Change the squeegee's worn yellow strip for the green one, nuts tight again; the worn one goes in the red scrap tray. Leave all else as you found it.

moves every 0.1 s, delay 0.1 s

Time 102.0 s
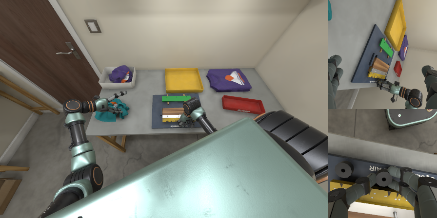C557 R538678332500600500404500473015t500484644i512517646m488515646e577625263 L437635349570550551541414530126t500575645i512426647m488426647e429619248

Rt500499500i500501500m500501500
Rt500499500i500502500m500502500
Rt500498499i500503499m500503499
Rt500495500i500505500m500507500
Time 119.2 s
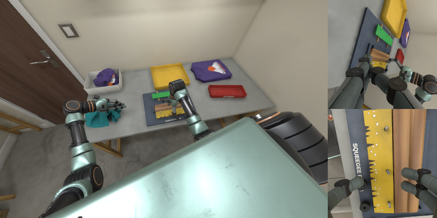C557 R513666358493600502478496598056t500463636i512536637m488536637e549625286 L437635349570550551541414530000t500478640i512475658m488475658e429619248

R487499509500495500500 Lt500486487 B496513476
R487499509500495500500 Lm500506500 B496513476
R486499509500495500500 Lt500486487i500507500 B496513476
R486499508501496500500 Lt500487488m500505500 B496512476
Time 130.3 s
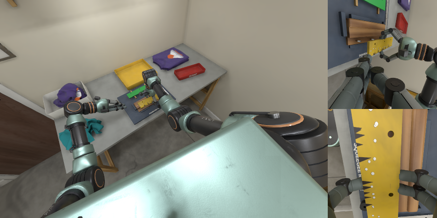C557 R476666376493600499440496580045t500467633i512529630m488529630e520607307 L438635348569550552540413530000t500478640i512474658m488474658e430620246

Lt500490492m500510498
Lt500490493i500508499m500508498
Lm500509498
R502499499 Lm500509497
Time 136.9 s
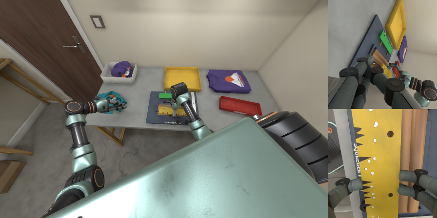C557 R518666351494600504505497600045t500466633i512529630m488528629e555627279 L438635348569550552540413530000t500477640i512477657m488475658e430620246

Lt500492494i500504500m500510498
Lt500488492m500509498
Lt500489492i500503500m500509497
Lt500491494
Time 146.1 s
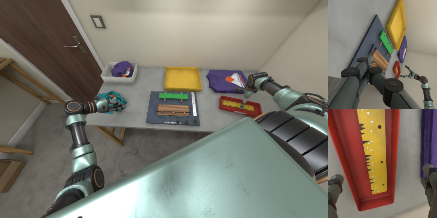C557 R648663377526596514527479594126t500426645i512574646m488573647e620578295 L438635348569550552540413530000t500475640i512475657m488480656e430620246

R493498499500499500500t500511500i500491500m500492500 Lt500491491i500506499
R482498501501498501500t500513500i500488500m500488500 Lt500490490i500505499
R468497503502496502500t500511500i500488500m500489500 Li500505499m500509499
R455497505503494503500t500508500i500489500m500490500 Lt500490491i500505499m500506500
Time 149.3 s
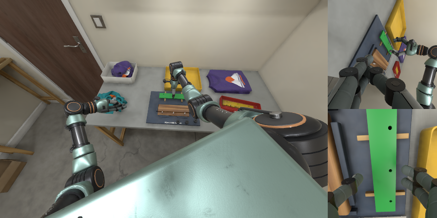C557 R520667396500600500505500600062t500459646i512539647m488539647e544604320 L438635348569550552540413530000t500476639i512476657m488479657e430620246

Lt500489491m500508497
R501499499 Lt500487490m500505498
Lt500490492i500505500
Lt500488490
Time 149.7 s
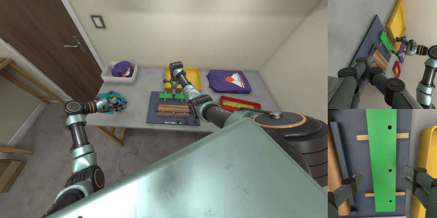C557 R520668396500600500505500600062t500459646i512539647m488539647e544604320 L438635348569550552540413530000t500474639i512476656m488479655e430620246

R501500499 Lt500492493i500506500
R502506500500501500500 Lt500491493m500506498
R503513501 Lt500489491i500507499
R503518500 Lt500492494i500506499
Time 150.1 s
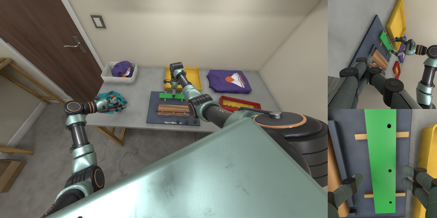C557 R521671397500600500506500600062t500459646i512539647m488539647e544603321 L438635348569550552540413530000t500474639i512475657m488480655e430620246

R502519499 Lt500491492m500505499
R500515499 Lt500493493i500506499m500506500
R500509499 Lt500494494i500507498
R500503498 Lt500493493i500506498m500506500
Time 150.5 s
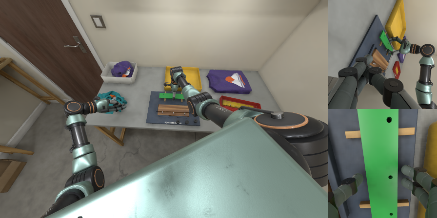C557 R521677397500600500506500600062t500459646i512539647m488539647e543602322 L438635348569550552540413530000t500475639i512476656m488480655e430620246

R500500498 Lm500506500
Li500505499
Rt500504500i500496500m500496500 Li500505500m500506499
Rt500508500i500494500m500493500
Rt500507499m500494499 Lt500492494
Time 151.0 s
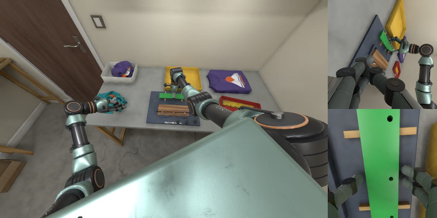C557 R521678397500600500506500600061t500460646i512538647m488539647e542602322 L438635348569550552540413530000t500475639i512477656m488479656e430620246

Rt500503500i500497500m500497500 Li500505500m500506498
Rt500505500i500495500m500495500 Lt500492494
Rt500500501i500495500 Li500505500m500505498
Rt500503500i500498500m500498500 Li500506500m500505499
Rt500514496i500491498m500491498 Li500506500
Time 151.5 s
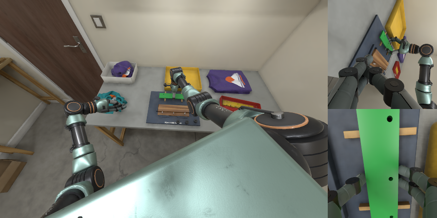C557 R521678397500600500506500600049t500466646i512532647m488532647e542602322 L438635348569550552540413530000t500475639i512475657m488480655e430620246

Rt500525492i500484496m500484496 Lt500493493m500505500
Rt500528490i500480494m500480494 Li500506499
Ri500479494 Li500505499m500505500
Rt500527491i500478494m500478494 Lt500492492m500505500
Li500505499
Li500506498
Lt500491493i500504499m500505499
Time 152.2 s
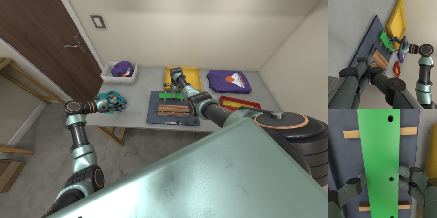C557 R521678397500600500506500600045t500469645i512531646m488531646e542602322 L438635348569550552540413530000t500476639i512477656m488480656e430620246

Li500504499
Lt500490492m500505498
Lt500492494
R500497498 Lt500490492i500505500
Lt500492494
Lt500491493i500505500
Li500507499
Li500507499
R500495499 Lt500491492i500505499m500505500
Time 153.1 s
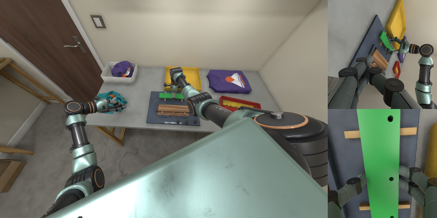C557 R521678397500600500506500600045t500469645i512531646m488531646e543602322 L438635348569550552540413530000t500475639i512476656m488480655e430620246

R500489499 Li500505499
R501482498
R501475497 Lm500506499
R500475490 Lt500491493
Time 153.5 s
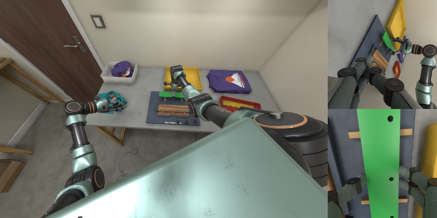C557 R522673397500600500506500600045t500469645i512531646m488531646e543603321 L438635348569550552540413530000t500475639i512476656m488479656e430620245

R499480479 Lm500506498
R499488468
R498495464 Li500506500
R498498461 Li500506500
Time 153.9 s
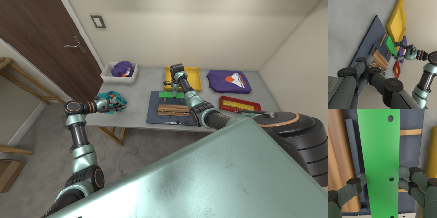C557 R521666385500600501506499600045t500469645i512531646m488531646e548613310 L438635348570550552540413530000t500474639i512475656m488479655e430620246

R498499461 Lt500492493i500506500
R499499466
R499499474 Lt500492492i500507499m500506500
R499499485
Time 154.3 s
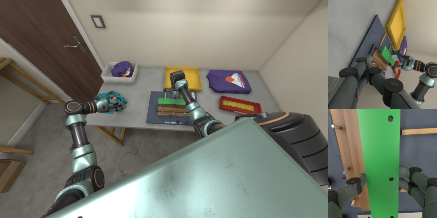C557 R520666372500600501506499600045t500469645i512531646m488531646e551620299 L438635348569550552540413530000t500474639i512475657m488479655e430620246

R500499493 Li500506498m500506500
R500499498499500500500 Lt500491492
hold
Li500505499m500506499
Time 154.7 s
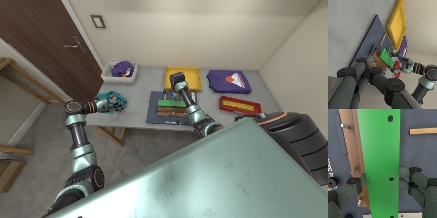C557 R520666370500600500506500600045t500469645i512531646m488531646e551621297 L438635348569550552540413530000t500475639i512477656m488479656e430620246

R500499494 Lt500491493m500506498
R499500483 Li500505500
R498501474
R497502469
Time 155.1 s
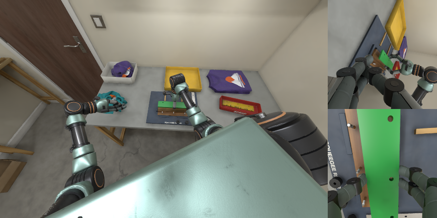C557 R520667364500600500506500600045t500469645i512531646m488531646e552623292 L438635348569550552540413530000t500474639i512476656m488480655e430620246

R498503468 Lt500492494i500506500
R498503470 Lm500505498
R498505477 Lt500492493i500506500
R499508488 Li500506499m500505499
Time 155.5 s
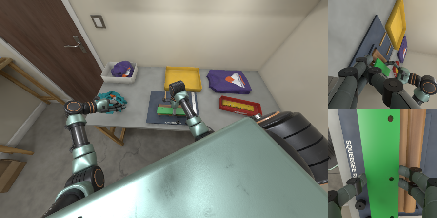C557 R519669352500600500506500600045t500469645i512531646m488531646e552627282 L438635348569550552540413530000t500474639i512475657m488480654e430620246

R500508496 Lm500505500
R501506499 Lt500492492i500506499
R500504499 Li500507498m500506500
R500501499 Li500506498
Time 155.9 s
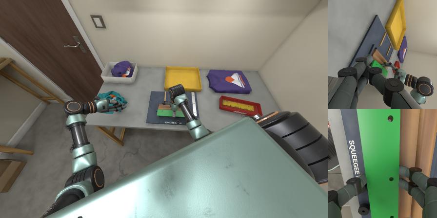C557 R519672351500600500506500600045t500469645i512531646m488531646e552627280 L438635348569550552540413530000t500474638i512476656m488480655e430620246

hold
Lt500491493i500505499
hold
Li500505500m500506498
hold
R500499500 Lt500492494
Li500506500
Lt500492494
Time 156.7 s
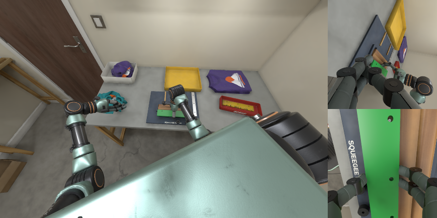C557 R519673351500600500506500600045t500469645i512531646m488531646e552627280 L438635348569550552540413530000t500474639i512475656m488480655e430620246

Li500506500
Lt500492493i500508499
Rt500531488i500474492m500474492 Lt500493494i500506499m500505500
R500502499t500536485i500471490m500471490 Lt500494494i500507499
R500505498t500528490i500477493m500477493 Lt500494493i500506499m500506500
Rt500510498i500492499m500492499 Lt500494494
Rt500499500i500501500m500501500 Lt500493494i500505499
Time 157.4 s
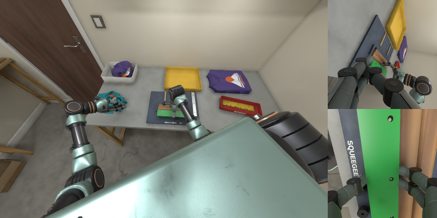C557 R519674351500600500506500600045t500468645i512531646m488531646e552627280 L438635348569550552540413530000t500475639i512476656m488480656e430620246

Rt500498500i500502500m500502500 Li500505499m500505499
Rt500497500i500503500m500503500 Lm500505498
Rt500497500i500504500m500504500
Rt500497500 Lt500492495i500505500
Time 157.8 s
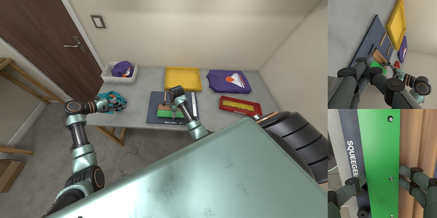C557 R518674351500600500506500600051t500466645i512534646m488534646e552627280 L438635348569550552540413530000t500475639i512477656m488480655e430620246

Ri500503500m500503500 Lt500493494
R501499499i500503500m500503500 Lt500493494m500505500
R501493498 Li500506500
R501488496i500501500m500501500 Lt500493493m500505500
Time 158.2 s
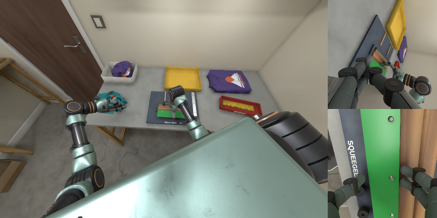C557 R519673351500600500506500600057t500463645i512538646m488538646e552627280 L438635348569550552540413530000t500475639i512476657m488480655e430620246

R500491491m500499500 Li500505499
R500499486t500499500i500499500 Lt500493494
R500505488 Lt500492494m500505499
R500508494 Li500505499
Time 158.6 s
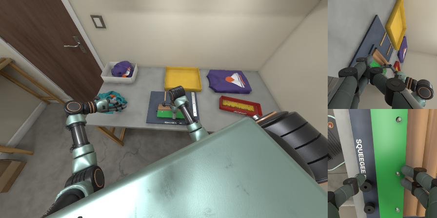C557 R519672347500600500506500600058t500463645i512538646m488537646e552628277 L438635348569550552540413530000t500475639i512476656m488480656e430620246

R500509498 Lm500505498
R500508499
R500505499 Lt500493495
R501500499 Lt500493494i500505500m500505499
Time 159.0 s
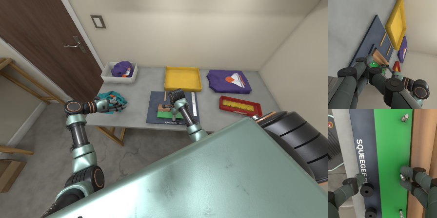C557 R519675347500600500506500600057t500462645i512537646m488536646e552628275 L438635348569550552540413530000t500474639i512476656m488480655e430620246

R501491498 Lm500505500
R501481499
R500475500 Lt500493493m500505500
R500478499 Lt500493494i500506499
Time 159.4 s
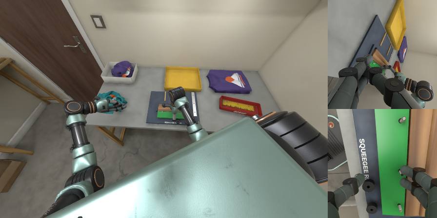C557 R519670346500600500506500600057t500462645i512537646m488537646e552628275 L438635348569550552540413530000t500475639i512476657m488480655e430620246

R500487499 Li500505499
Li500506498m500505499
Li500506498
Li500505499m500505498
hold
